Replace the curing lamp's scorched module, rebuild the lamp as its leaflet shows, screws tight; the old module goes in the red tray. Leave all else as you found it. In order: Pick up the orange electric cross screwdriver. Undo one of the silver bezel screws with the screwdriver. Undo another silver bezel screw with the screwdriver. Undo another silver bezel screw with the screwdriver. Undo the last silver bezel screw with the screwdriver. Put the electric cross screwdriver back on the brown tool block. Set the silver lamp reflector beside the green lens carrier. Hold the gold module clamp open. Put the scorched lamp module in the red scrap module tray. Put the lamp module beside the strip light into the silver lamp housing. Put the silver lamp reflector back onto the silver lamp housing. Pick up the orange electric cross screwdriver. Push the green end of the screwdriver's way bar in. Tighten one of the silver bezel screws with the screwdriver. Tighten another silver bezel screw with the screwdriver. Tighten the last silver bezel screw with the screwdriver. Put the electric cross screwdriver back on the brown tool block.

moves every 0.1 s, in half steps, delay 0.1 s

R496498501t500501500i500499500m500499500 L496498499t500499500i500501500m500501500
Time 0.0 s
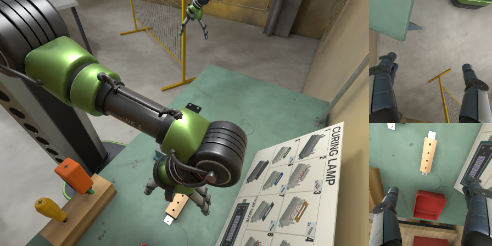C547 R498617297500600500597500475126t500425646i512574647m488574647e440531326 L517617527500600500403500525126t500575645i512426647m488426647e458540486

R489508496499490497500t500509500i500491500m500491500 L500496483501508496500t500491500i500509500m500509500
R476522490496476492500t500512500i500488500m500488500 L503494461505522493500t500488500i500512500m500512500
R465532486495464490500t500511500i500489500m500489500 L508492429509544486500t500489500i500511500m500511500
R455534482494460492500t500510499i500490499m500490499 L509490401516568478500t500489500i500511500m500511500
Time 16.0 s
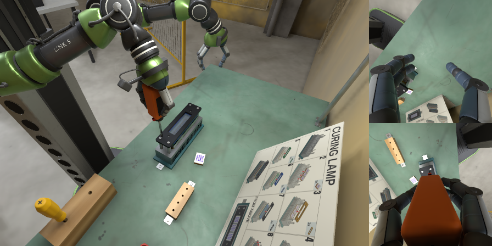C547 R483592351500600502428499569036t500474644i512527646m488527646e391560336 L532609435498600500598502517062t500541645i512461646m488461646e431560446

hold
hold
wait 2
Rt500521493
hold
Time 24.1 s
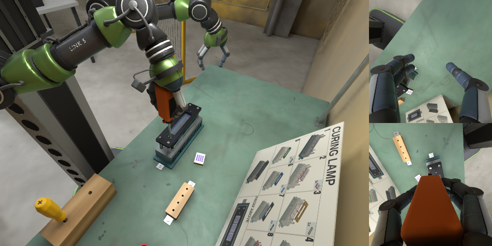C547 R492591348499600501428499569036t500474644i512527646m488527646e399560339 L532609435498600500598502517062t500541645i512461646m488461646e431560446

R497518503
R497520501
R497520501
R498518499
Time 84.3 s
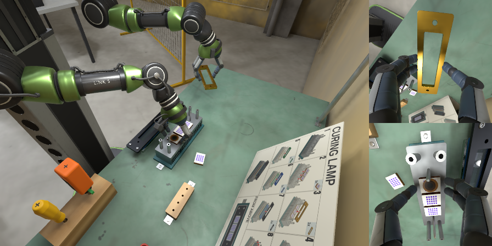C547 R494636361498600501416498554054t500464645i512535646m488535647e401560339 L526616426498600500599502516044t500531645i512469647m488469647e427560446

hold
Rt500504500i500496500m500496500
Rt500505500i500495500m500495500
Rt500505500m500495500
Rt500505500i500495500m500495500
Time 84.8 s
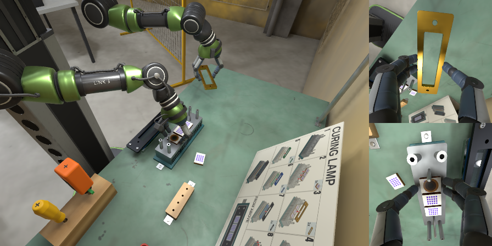C547 R494636361498600501416498554047t500467645i512531646m488532647e401560339 L526616426498600500599502516044t500531645i512469647m488469647e427560446

Rt500505500i500495500m500495500
Rt500505500i500495500m500494500
Rt500505500i500495500m500494500
Rt500505500i500495500m500494500
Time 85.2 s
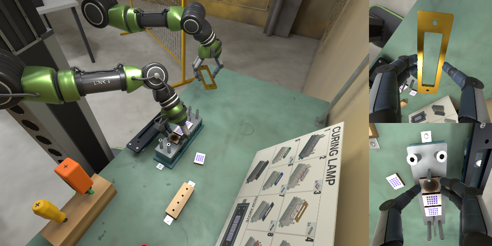C547 R494636361498600501416498554034t500474645i512525646m488525647e402560339 L526616426498600500599502516044t500531645i512469647m488469647e427560446

Rt500505500i500495500m500494500
Rt500505500i500495500m500494500
Rt500505500i500501500m500494500
Rt500505500i500501500m500499499
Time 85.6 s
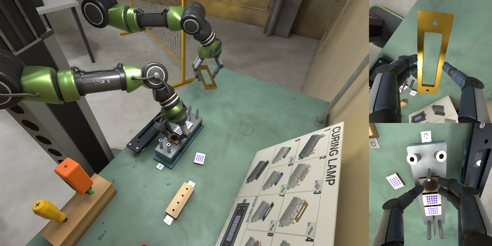C547 R494636361498600501416498554026t500479646i512523647m488522648e401560339 L526616426498600500599502516044t500531645i512469647m488469647e427560446

Rt500501500i500498500m500497499
Rt500507497i500493498m500492497
Rt500513495i500488497m500486496
Rt500517493i500485495m500483494
hold
Ri500485495
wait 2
R496500499
R496498499
R496484499
R498468499
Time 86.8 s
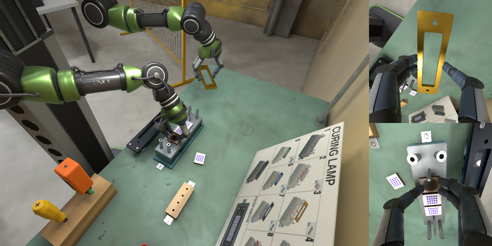C547 R494636361498600501416498554026t500479645i512523647m488523647e401560339 L526616426498600500599502516044t500531645i512469647m488469647e427560446

R498438499
R498414499
R497394497
R497386490500502500500
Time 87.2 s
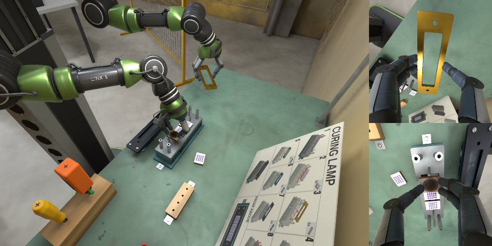C547 R494627361498600501416498554026t500479645i512523647m488523647e399560338 L526616426498600500599502516044t500531645i512469647m488469647e427560446

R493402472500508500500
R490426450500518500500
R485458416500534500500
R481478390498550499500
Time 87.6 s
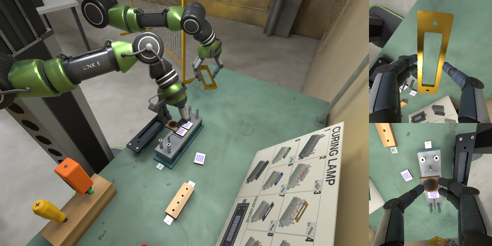C547 R493612356498600501419498558026t500479645i512523647m488523647e397560338 L526616426498600500599502516044t500531645i512469647m488469647e427560446

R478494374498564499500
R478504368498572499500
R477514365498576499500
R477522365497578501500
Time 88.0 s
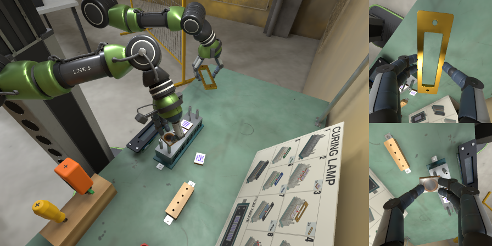C547 R491611337499600502442498581026t500479645i512523647m488523647e395560338 L526616426498600500599502516044t500531645i512469647m488469647e427560446

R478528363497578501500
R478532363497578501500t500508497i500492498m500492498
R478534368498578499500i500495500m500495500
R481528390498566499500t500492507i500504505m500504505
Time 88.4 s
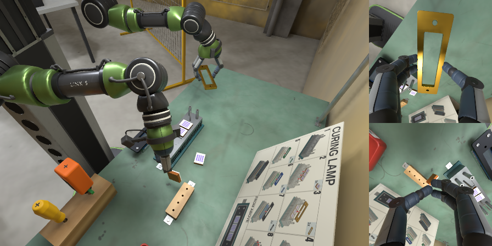C547 R488616316499600502480498598000t500496639i512508642m488506642e399560339 L526616426498600500599502516044t500531645i512469647m488469647e427560446

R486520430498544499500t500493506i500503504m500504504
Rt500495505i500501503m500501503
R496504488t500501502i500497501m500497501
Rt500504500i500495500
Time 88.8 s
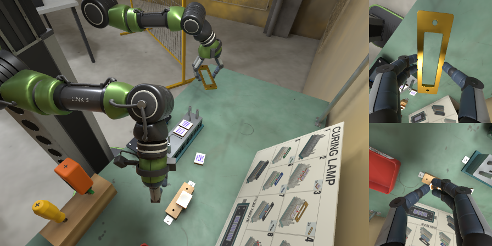C547 R486619305500600502503498600002t500490645i512510647m488509646e402560339 L526616426498600500599502516044t500531645i512469647m488469647e427560446

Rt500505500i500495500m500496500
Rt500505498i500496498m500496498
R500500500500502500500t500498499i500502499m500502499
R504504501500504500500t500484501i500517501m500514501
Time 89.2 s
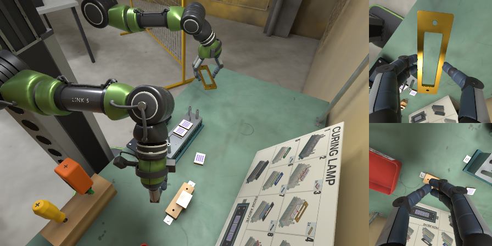C547 R486619304500600501504499600000t500495645i512505646m488505646e402560339 L526616426498600500599502516044t500531645i512469647m488469647e427560446

R508506503500508500500t500475501i500525501m500529501
R509508503500510500500t500472501i500528501m500524501
R509510503500512500500t500479500i500520500m500521500
R511512504500512500500
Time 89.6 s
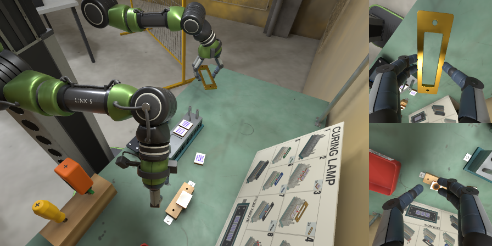C547 R487620305500600501508499600044t500469646i512530647m488529647e404560338 L526616426498600500599502516044t500531645i512469647m488469647e427560446

R511514504500514500500
R514514503501514498500
R516516503501516498500
R518516504500516500500
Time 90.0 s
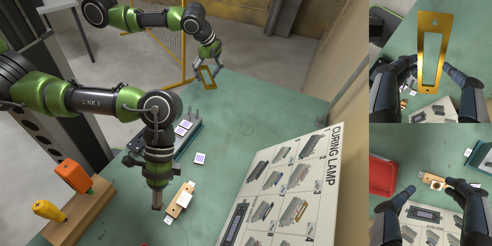C547 R490622305500600501515499599059t500461646i512537647m488537647e408560338 L526616426498600500599502516044t500531645i512469647m488469647e427560446

R518518504500518500500
R518518504500518500500
R518518504500518500500
R516518503500518500500
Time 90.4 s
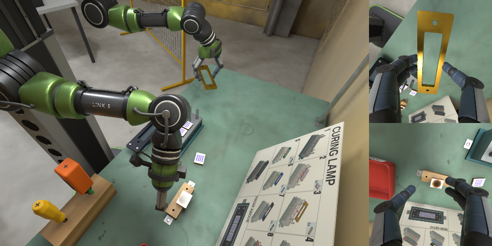C547 R493625306500600501524498597059t500461646i512537647m488537647e413560337 L526616426498600500599502516044t500531645i512469647m488469647e427560446

R516516503500518500500
R516516503500518500500
R516516503500518500500
R516516503500518500500
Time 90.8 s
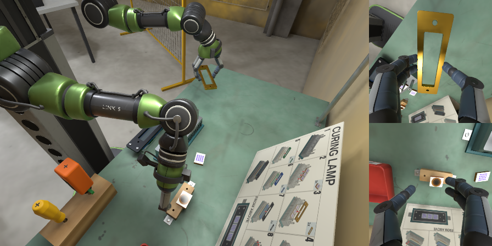C547 R496628306501600501534499594059t500461646i512537647m488537647e417559336 L526616426498600500599502516044t500531645i512469647m488469647e427560446

R513516505500518500500
R516516503500518500500
R516524503500518500500
R520532505501520498500
